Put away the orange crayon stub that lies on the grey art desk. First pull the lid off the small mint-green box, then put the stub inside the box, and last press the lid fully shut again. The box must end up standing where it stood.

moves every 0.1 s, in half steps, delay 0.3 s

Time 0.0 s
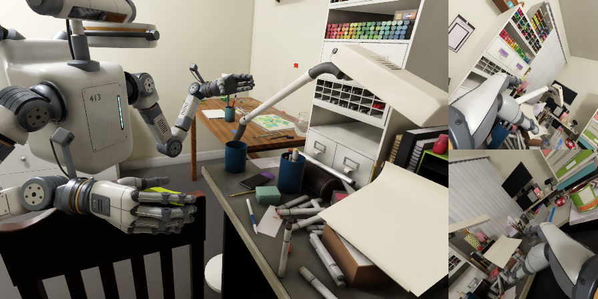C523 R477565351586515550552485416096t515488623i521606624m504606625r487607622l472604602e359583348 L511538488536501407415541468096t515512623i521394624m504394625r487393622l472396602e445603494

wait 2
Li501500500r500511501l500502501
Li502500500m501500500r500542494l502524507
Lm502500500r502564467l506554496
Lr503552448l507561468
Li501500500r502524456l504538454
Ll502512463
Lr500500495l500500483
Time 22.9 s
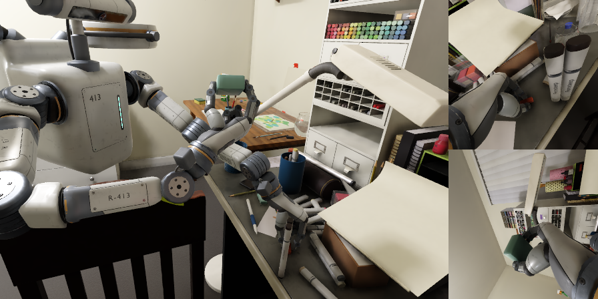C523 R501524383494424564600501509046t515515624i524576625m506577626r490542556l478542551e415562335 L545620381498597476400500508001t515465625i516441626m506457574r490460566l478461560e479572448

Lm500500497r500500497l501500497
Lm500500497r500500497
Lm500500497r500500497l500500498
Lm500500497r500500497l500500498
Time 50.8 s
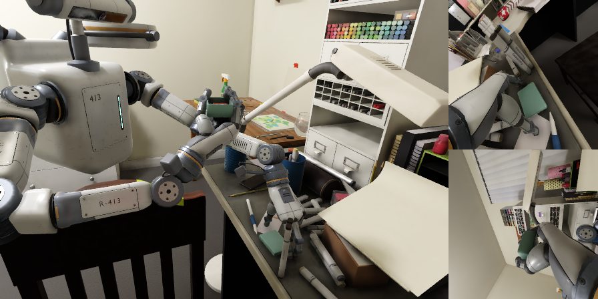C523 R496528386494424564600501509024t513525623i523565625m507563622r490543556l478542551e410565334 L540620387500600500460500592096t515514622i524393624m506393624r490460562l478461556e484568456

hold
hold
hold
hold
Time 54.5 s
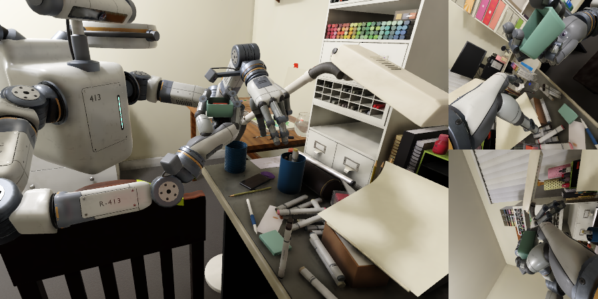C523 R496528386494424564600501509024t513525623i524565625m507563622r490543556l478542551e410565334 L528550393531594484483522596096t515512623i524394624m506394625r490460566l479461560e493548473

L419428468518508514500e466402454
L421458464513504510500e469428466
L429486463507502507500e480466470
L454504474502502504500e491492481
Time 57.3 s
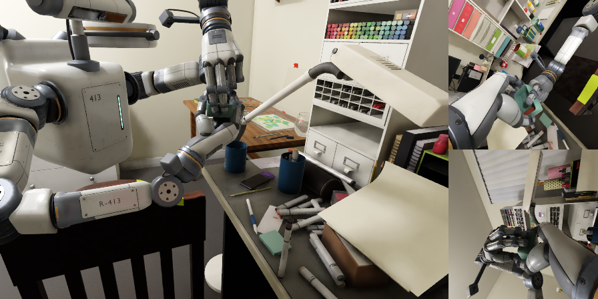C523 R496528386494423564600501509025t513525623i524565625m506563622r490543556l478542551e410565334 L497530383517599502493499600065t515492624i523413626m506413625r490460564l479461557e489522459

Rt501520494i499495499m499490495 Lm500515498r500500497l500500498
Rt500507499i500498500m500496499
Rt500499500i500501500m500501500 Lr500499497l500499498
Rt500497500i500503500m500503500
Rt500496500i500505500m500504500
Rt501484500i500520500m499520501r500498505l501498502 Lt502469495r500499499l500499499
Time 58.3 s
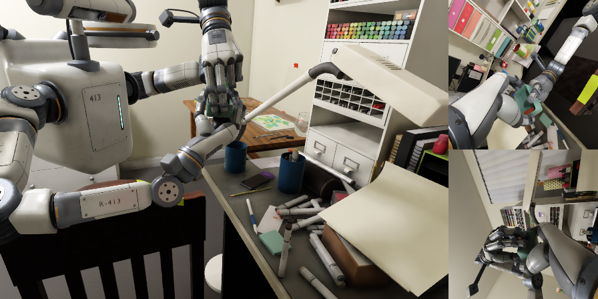C523 R496528385494424564600501509040t513517624i524574625m507571623r490543557l478541552e410565334 L497529383517599502493499600064t515492624i524413626m506413625r490459557l479460552e489522459

Rm501494502l500500502
Rl500500502
Rr500500502
hold
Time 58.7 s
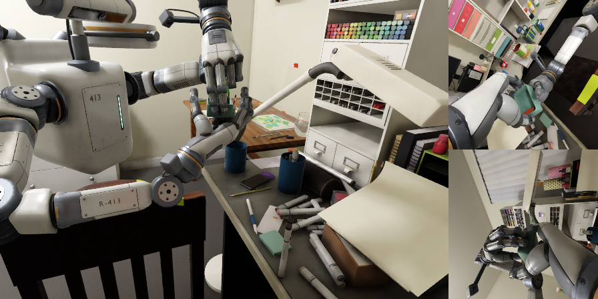C523 R496528386494424564600501509088t515497624i524598625m506600624r490540566l479539557e410565334 L497529383517599502493499600064t515492624i524413626m506413625r490458556l478458551e489522459

Rr500500501
hold
hold
Rr500500499
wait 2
Rr500500499
hold
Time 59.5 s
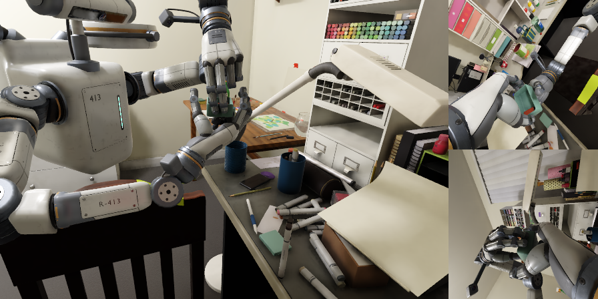C523 R496528385494424564600501509085t515497625i524597625m507596625r490540569l479539559e410565334 L497529383517599502493499600064t514492624i524413626m506413625r490458556l478458551e489522459

Rr500501498
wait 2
L500482500t504469495r500499499
L500462500
L500454500
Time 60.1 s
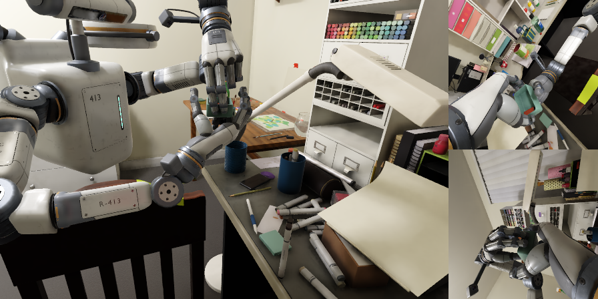C523 R496528386494423564600501509085t515497625i524597625m507596625r490540566l479539559e410565334 L497529383517599502493499600064t514492624i524413626m506413625r490458556l478458551e489522459

L499458504
L496472531499496496500
L494492563497488492500
L500512591497480490500
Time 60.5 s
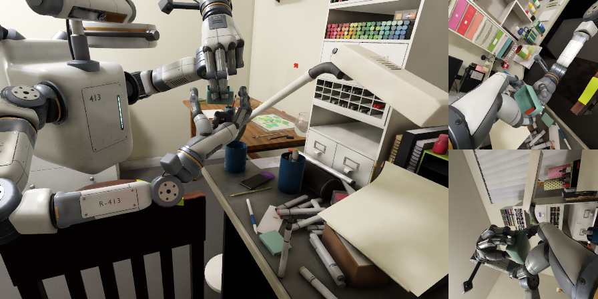C523 R496528386494424564600500509085t515497625i524597625m507596625r490540566l479539559e410565334 L497522383517599502493499600064t516492624i524413626m506413625r490457556l478458551e487518457

L507528604496472486500
L521550598494464485500t501469495e516538607
L535570586492458485500
L549588568490454487500
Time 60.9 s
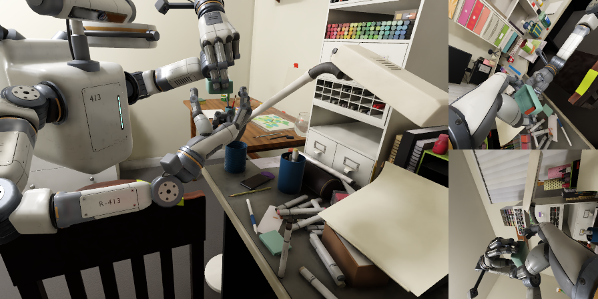C523 R496528386494424564600501509085t515497625i524597625m507596625r490540566l479539559e410565334 L497521398523597502482503598064t516492624i524413626m506413625r490457556l478458551e490518468

L557596551489452489500
L561600536489450491500
L562600524487448496500
L563602516488446502500
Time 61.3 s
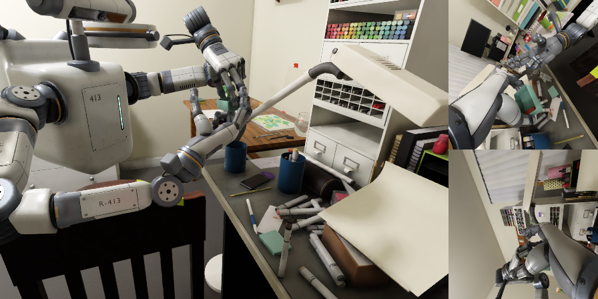C523 R496528386494424564600501509085t515497625i524597625m507596625r490540566l479539559e410565334 L505538416533594503453514587064t516492624i524413626m506413625r490457556l478458551e492529490

L562600512489446506500
L560598510491446507500
L560602508493444511500e503540475
L557602507496446515500e504536467
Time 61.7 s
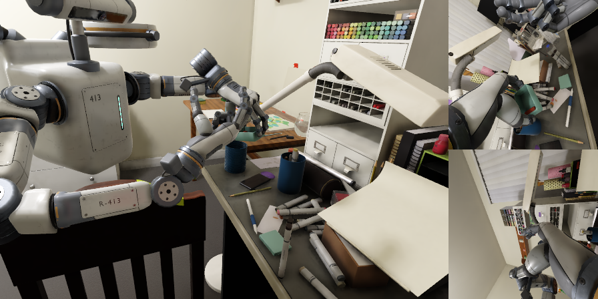C523 R496528386494424564600501509085t515497625i524597625m507596625r490540566l479539559e410565334 L517557421533594507427521564064t516492624i524413626m506413625r490457556l478458551e491542497

L556604509496448517500t500469495i500516499e501540464
L552610513498450518500e499542460
L545612520502454518500e497538462
L532610530502462518500
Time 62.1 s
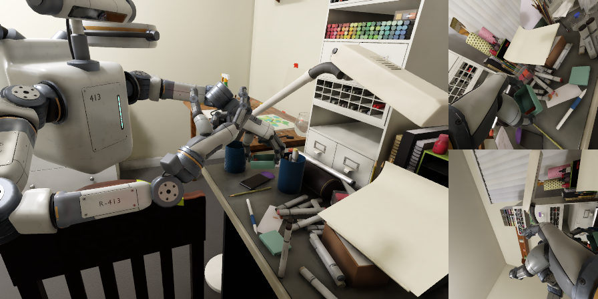C523 R496528386494424564600501509085t515497625i524597625m507596625r490540566l479539559e410565334 L532582424519597513404516524064t516492624i524413626m506413625r490457556l478458551e491551492

L521600538502470516500
L507578537503482510500
L498552529
L496530519t503469495i498515499m499516497
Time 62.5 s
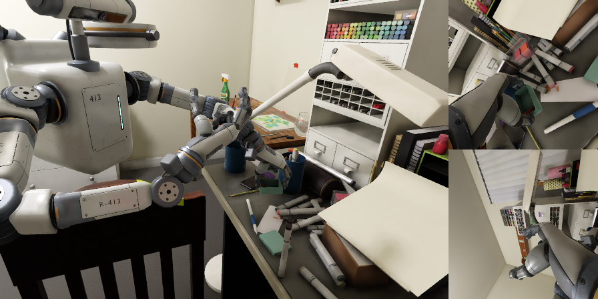C523 R496528386494424564600501509085t515497625i524597625m507596625r490540566l479539559e410565334 L540606430501599517400503492064t514492624i525413626m507413625r490457556l478458551e490560485

L499518506
L500510500
hold
hold
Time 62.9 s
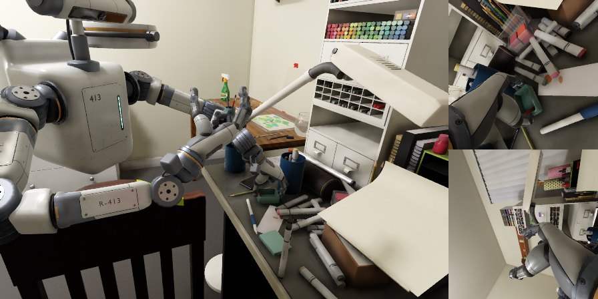C523 R496528386494424564600501509085t515497625i524597625m507596625r490540566l479539559e410565334 L540617436498598518401500487064t514492624i524413626m507413625r490457556l478458551e488565486

hold
L500500500t501484499i500508500m500508499
L500498502t499500500i500501500m500501500
Lt500502500i500498500m500498500
L500496500t500504500i500496500m500496500
L500484500t500511500i500489500m500489500r500501502l500501501
L500470500496500497500t501520497i500485499m500482499r501503503l501503503
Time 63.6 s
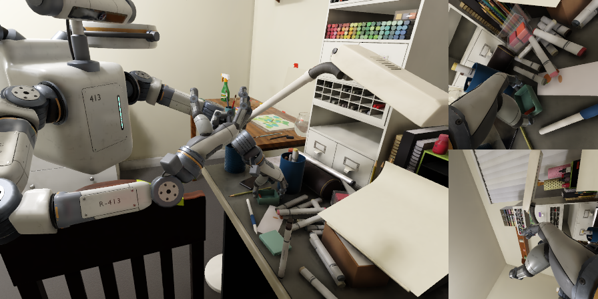C523 R496528386494424564600501509085t515497625i524597625m507596625r490540566l479539559e410565334 L540618436498598518401500487066t515493624i524412625m506412625r490457556l478458551e488565487

L501464504485500490500t501515498i499489499m500486500r500502506l500501504
L499462504474500485500i500493499r500501504l501501503
L499468504474500485500t500501500l500499504e490490550
L499474504478500489500r500500502l501501504
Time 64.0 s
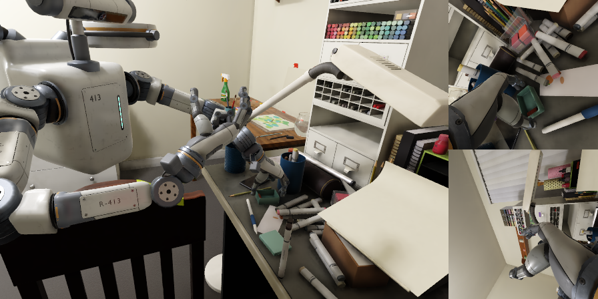C523 R496528386494424564600501509085t515497625i524597625m507596625r490540566l479539559e410565334 L540614436499599517401501487089t515505624i524401626m506401625r490458557l478459552e488564488

L500484502487500494500r500500502l501501504
Lr500500502
Lr500500502
Lr500500502
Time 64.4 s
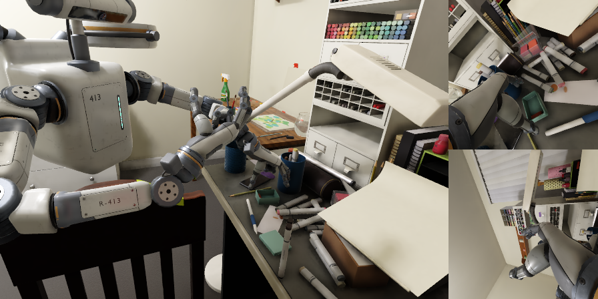C523 R496528386494424564600501509085t515497625i524597625m507596625r490540566l479539559e410565334 L540607436510600499401509487096t515513623i524394624m506394625r490459562l478460557e486562498

Lr500500502
hold
hold
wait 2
L492494487498508496500
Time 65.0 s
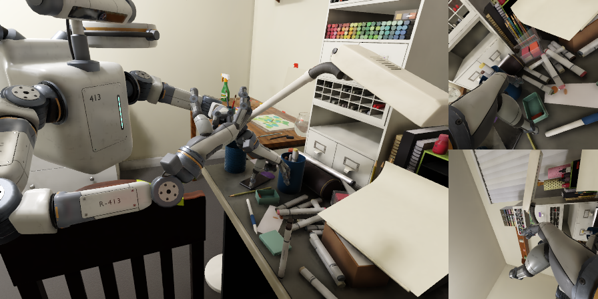C523 R496528386494424564600501509085t515497625i524597625m507596625r490540566l479539559e410565334 L540607436511599497401510487096t515512623i524394624m506394625r490460566l479461559e486562499

L486488470495518491500
L482488454494530485500
L483490444495540478500
L486492439495548476500
L490496439497552478500
